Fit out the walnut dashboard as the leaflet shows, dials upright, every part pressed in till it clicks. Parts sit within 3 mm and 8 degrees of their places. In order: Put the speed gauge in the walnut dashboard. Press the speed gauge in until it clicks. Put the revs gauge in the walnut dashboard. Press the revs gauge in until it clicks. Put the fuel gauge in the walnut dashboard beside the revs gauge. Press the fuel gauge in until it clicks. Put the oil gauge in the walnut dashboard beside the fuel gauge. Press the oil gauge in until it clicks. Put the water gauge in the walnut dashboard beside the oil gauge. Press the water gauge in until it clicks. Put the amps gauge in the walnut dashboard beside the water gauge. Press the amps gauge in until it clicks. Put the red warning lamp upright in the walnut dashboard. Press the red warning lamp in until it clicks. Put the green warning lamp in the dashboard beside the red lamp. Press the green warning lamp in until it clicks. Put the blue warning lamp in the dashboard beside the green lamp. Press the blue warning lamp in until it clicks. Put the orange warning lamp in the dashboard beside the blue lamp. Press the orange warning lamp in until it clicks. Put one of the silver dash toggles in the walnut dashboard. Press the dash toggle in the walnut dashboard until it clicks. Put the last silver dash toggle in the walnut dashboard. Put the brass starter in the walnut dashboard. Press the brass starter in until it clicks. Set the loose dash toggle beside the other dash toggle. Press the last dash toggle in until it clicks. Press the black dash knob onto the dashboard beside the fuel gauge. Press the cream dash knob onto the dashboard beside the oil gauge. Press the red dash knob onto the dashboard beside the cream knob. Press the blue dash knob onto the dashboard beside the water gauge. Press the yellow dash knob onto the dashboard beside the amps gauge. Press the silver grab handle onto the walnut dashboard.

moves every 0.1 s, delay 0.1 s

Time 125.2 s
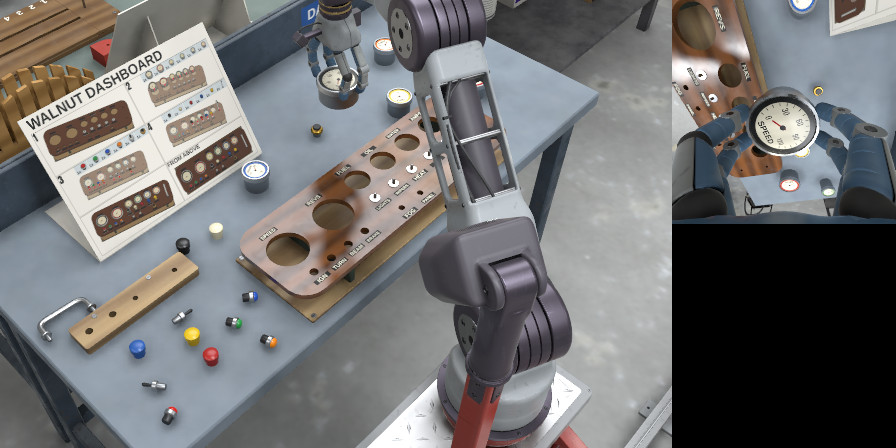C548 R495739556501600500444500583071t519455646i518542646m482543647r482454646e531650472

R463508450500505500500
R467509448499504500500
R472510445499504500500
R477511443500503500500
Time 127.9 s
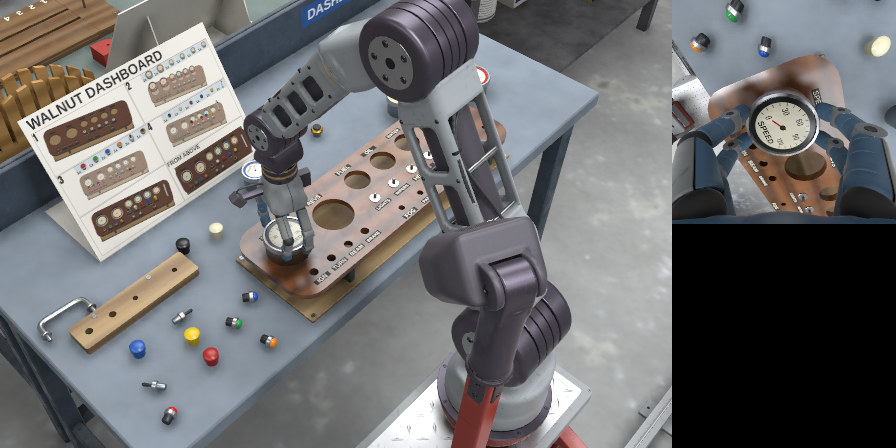C548 R476767485500600499455501589071t519455646i518542646m482543647r482454646e522636442

R500512500
R500511500
R501508499
R500504500
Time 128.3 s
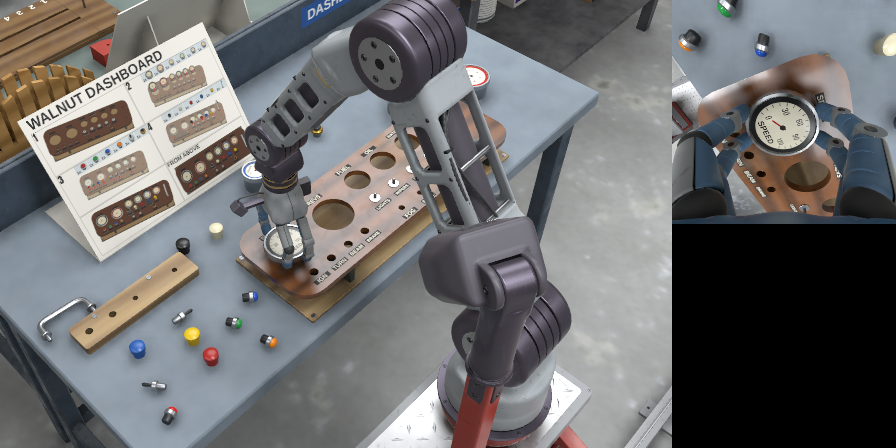C548 R476773485501600499455501589071t519455646i518542646m482543647r482454646e520638444

R500501500
hold
Ri501473495m501473495r501529496
Ri501473495m501473495r501529496
R500500500t499513499i501479497m501479497r501522498
R500499500t500504500i500493500m500493500r500508500
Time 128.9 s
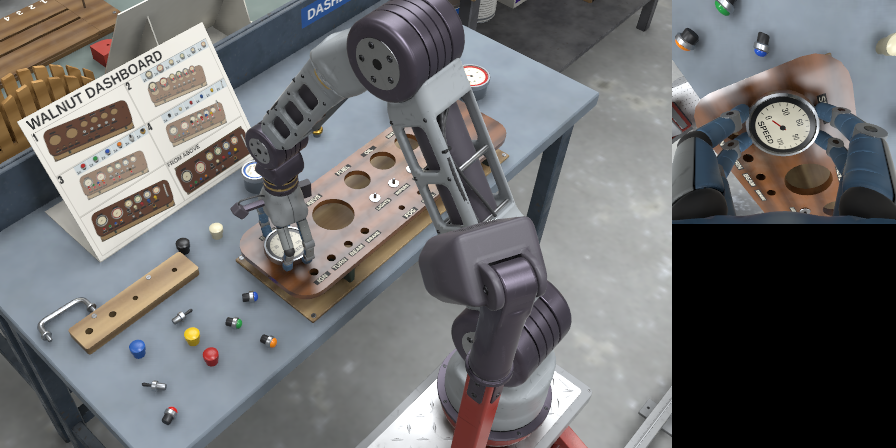C548 R476773485500600499455501589071t519455646i518542646m482543647r482454646e519638444

R500498500t500499500i500501500m500501500r500499500
R500497500
R500497500t500499500
Ri500501500m500501500r500499500
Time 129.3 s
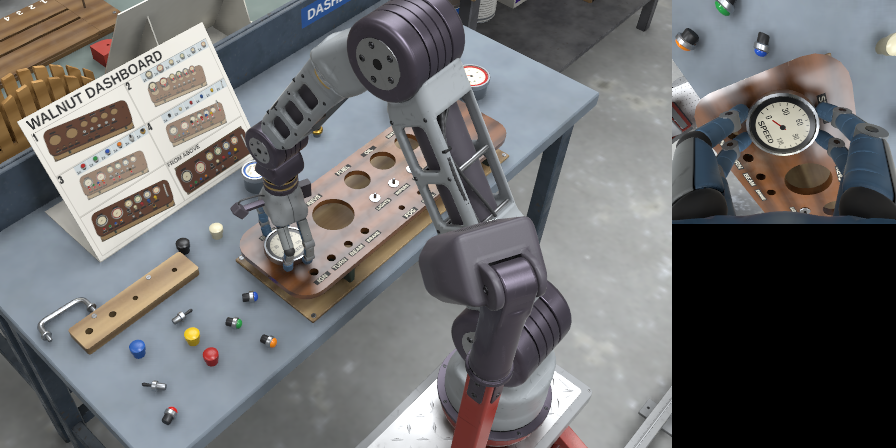C548 R476773485500600499455501589075t519454647i518544646m482545647r482452646e520638444

Rt500497500i500503500m500503500r500497500
Rt500496500i500506500m500505500r500496500
Rt500497500r500498500
Rt500503500i500497500m500498500r500503500
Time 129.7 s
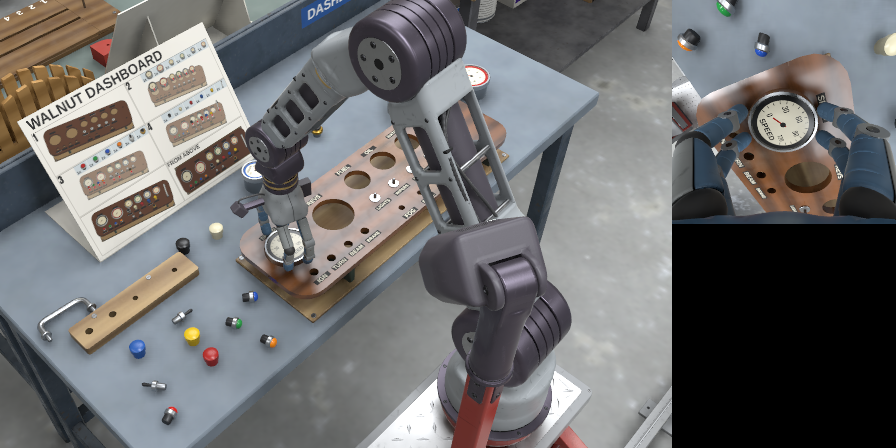C548 R476772485500600499455501589081t519451647i518547646m482548647r482450646e520638444

R500497500t500508500i500492500m500493500r500507500
R500494499501500500500t500511500i500488500m500489500r500510500
R500494499t500510500i500495500m500489500r500511500
R500496500t500504500i500495500m500495500r500505500
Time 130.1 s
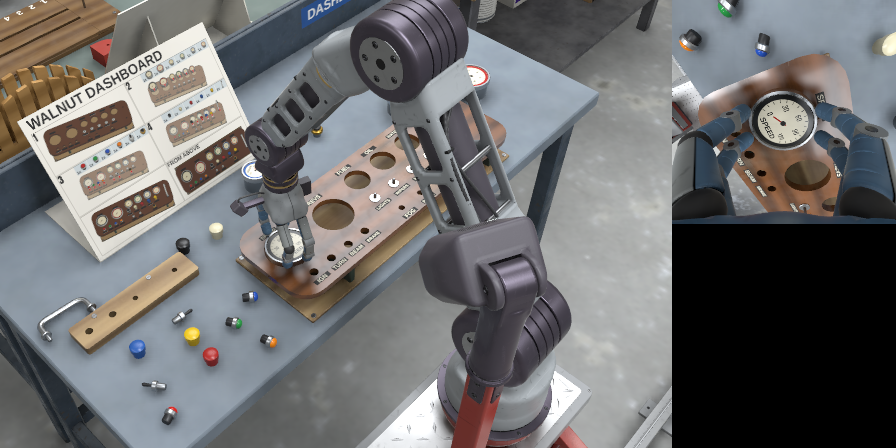C548 R476771485500600500455500589065t519459647i518540646m482541647r482457646e521637443

Rt500504500i500497500m500496500r500505500
R500500500i500495500m500496500r500504500
Rt500509499i500488498m500487498r500513499
R500501499t500501500i500499500m500499500r500502500
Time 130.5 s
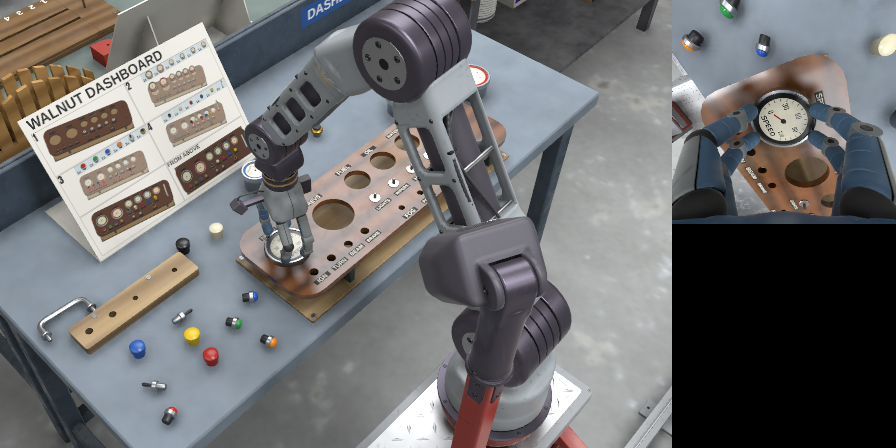C548 R476770485500600500455500589055t519464647i518535646m482535647r482464646e521636443

R500502500
R500502500
R500503500
R500505500m500502500
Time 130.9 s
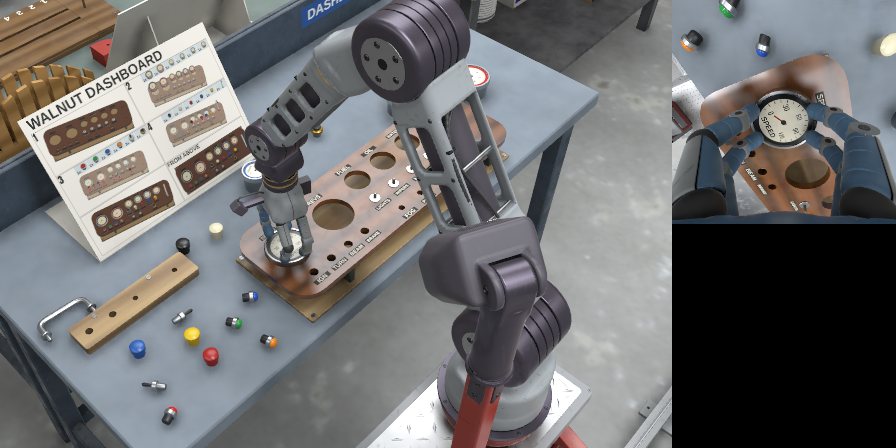C548 R476771485500600500455500589053t519465647i518534646m482534647r482465646e521637443

R500506500i500502500
R500509500i500503501
R500510500m500503501
R500511500t499499500i500504501r500500501
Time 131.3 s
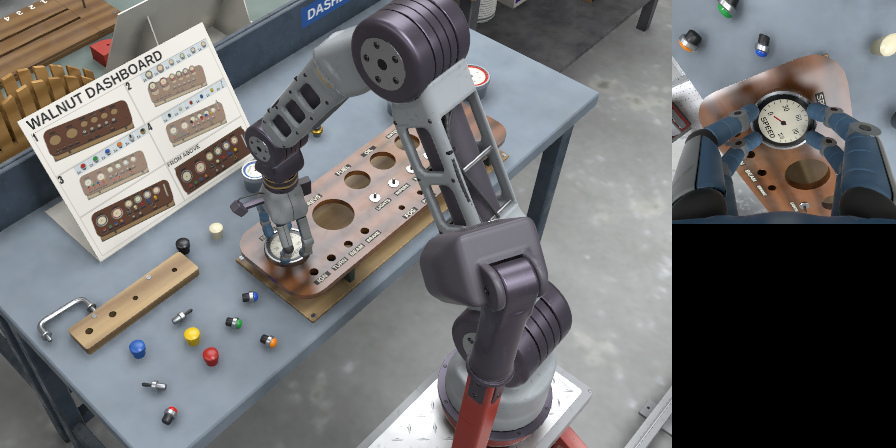C548 R476771485500600501455500589053t519464647i518533645m482534646r482464646e520637443

Ri500505502m500504501
R501510499499500500500
Rm500505502r500500502
Ri500506502
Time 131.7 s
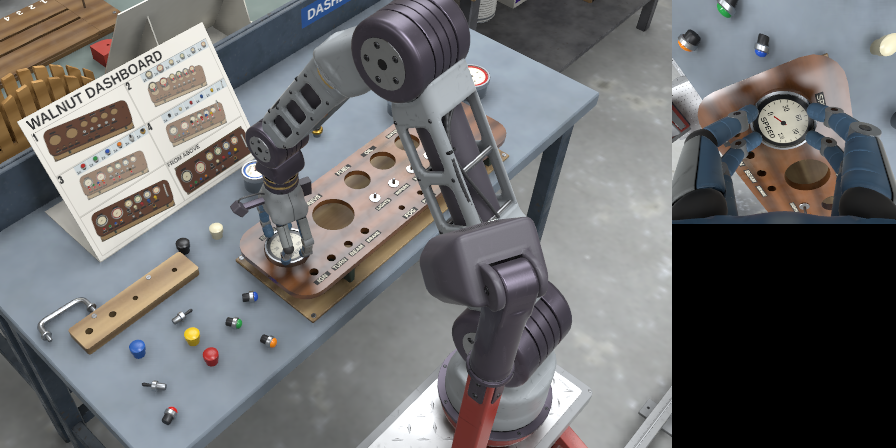C548 R476771485500600501455499589054t518464647i518534646m482534646r482465646e521637443

R500508500t501499500i500508502m500507502r500497502
R500498500t501495500i500513502m500511501r500493502
R500486500t500492500i500518501m500517500r500487501
R500480500t500490500i500516499m500514499r500487500
R499482500t500492500i500506499m500507499
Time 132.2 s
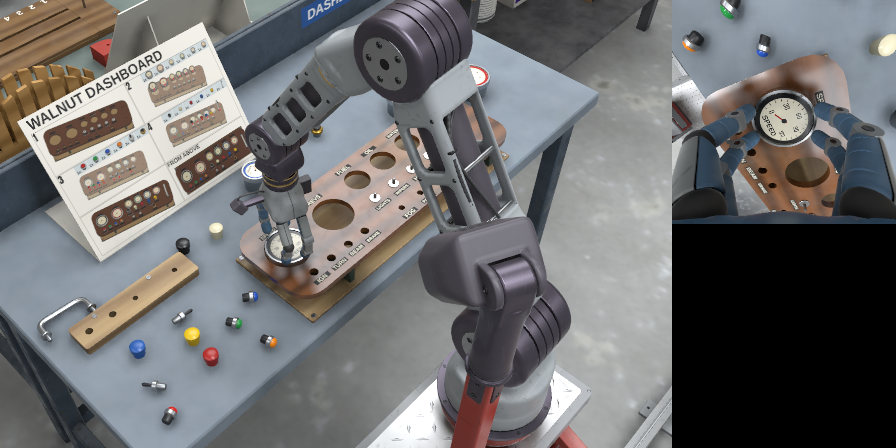C548 R476767485500600500455500589074t518458647i518547648m482546647r482457648e523635441

R499490500t500495500i500500499m500501500r500496499
R500496500i500497500r500499499
hold
Rm500499500
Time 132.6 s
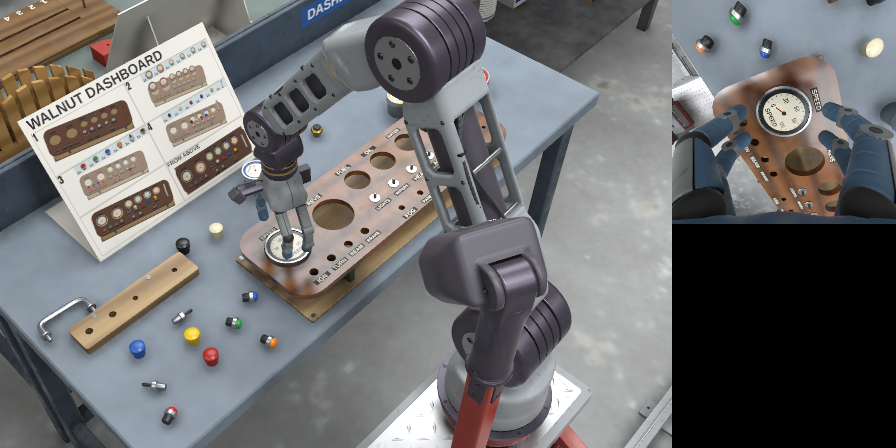C548 R476763485500600500455500589082t518451647i518549647m482550647r482451647e524634439

hold
B500496500
B500488500
B500478500
B500469500
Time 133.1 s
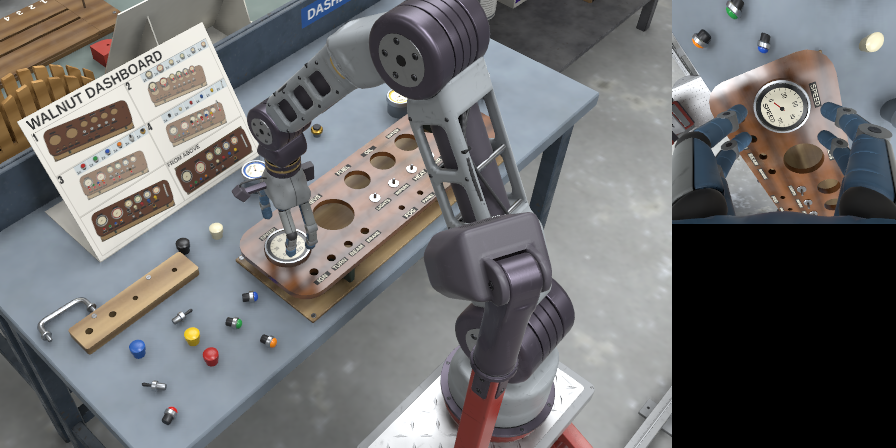C548 R479764488500600500455500589082t518451647i518549647m482549647r482451646e528634443

B500462500
B500455501
B501448501
B501442500
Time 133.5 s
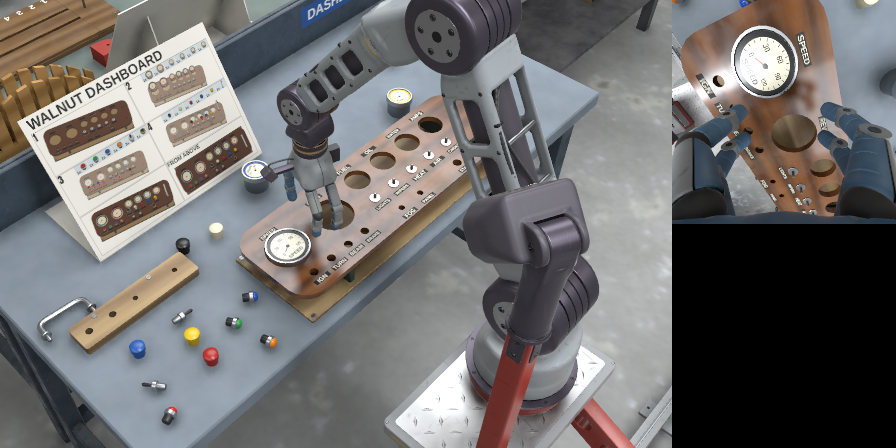C548 R492763502500600500455500589082t518451647i518549647m482549647r482451646e541634457

B500438500
B500434501
B500432501
B500430500
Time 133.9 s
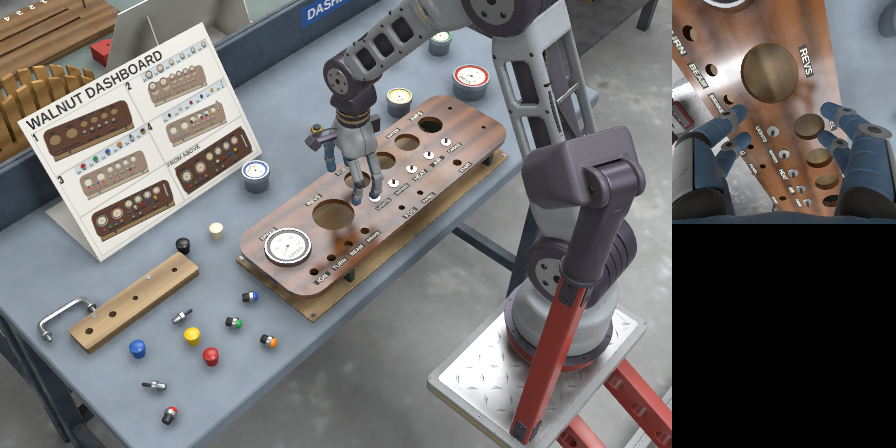C548 R512763522500600500455500589082t518451647i518549647m482549647r482451646e561634477

B500430500
B500431500
B500433501
B500436501
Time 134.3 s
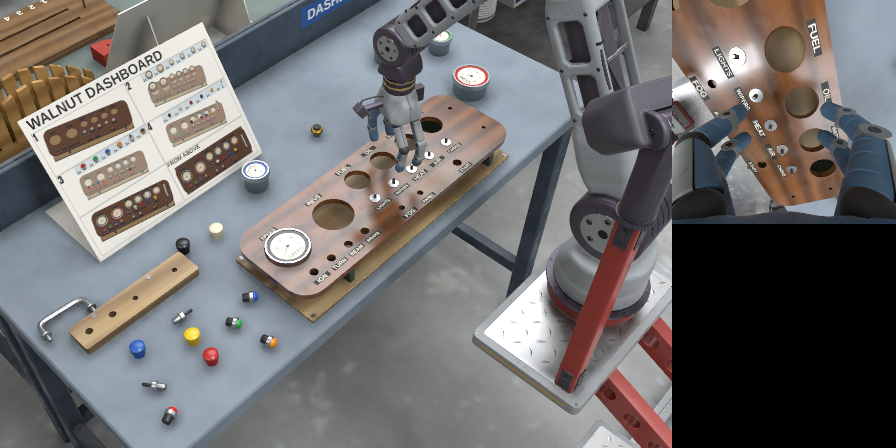C548 R533764544500600500455500589082t518451647i518549647m482549647r482451646e582634498

B500440501
B500446500
B500452500
B500459500
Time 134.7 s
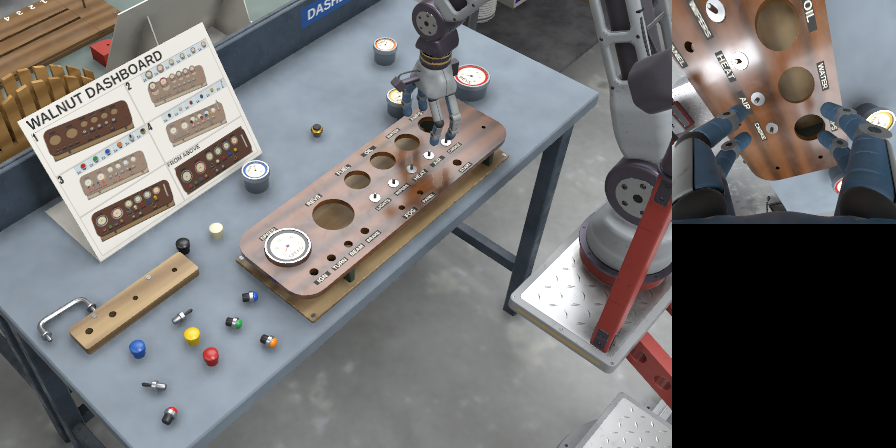C548 R550764561500600500455500589082t518451647i518549647m482549647r482451646e598634516

B500466500
B500474500
B500483500
B500492500
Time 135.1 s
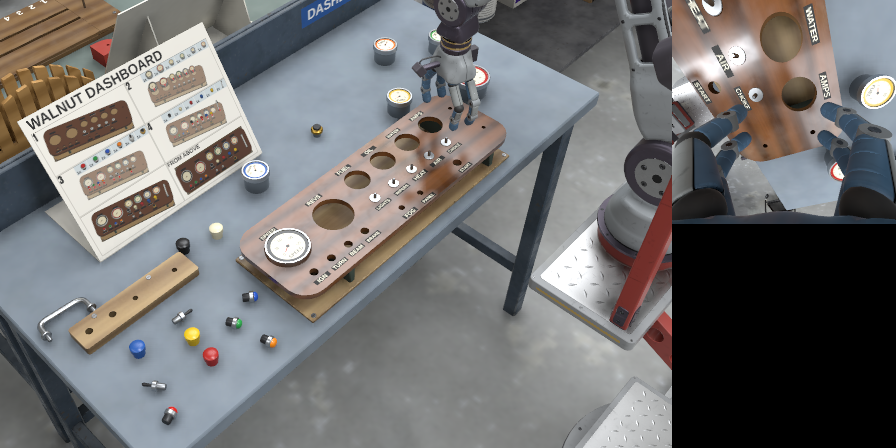C548 R558764569500600500455500589082t518451647i518549647m482549647r482451646e607634524

hold
hold
hold
hold
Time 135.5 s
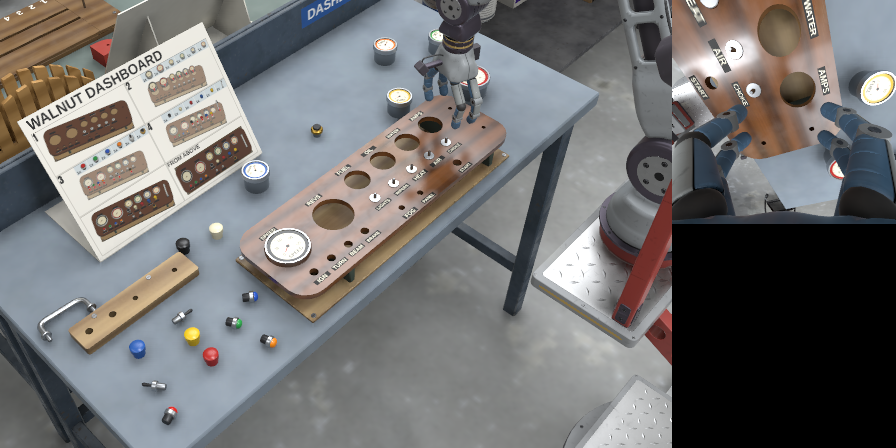C548 R558764570500600500455500589082t518451647i518549647m482549647r482451646e607634524

R503497508500502500500t500499500i500501500m500501500r500499500
R507494518500504500500t500495500i500504500m500504500r500496500
R512497532500506500500t500494500i500506500m500506500r500494500
R516502543500509500500
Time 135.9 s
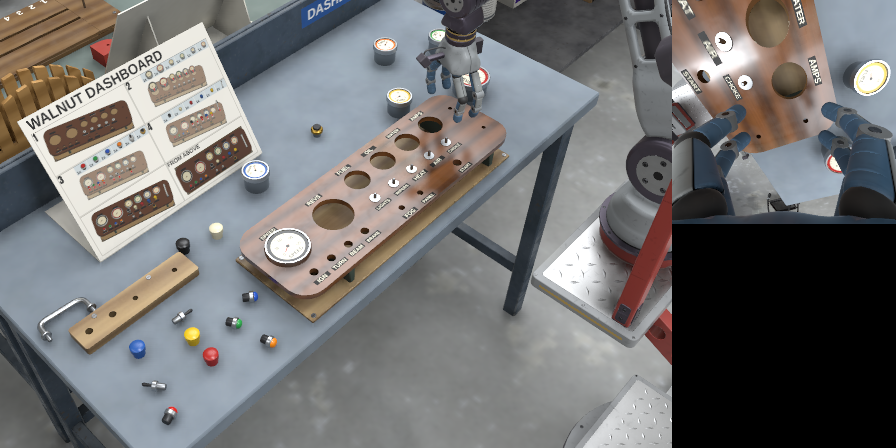C548 R561762577500600500460500591089t518447647i518552647m482552647r482448647e608635528

R518507550500511500500
R519509551500511500500
R519512552501511499500
R519514551501511499500
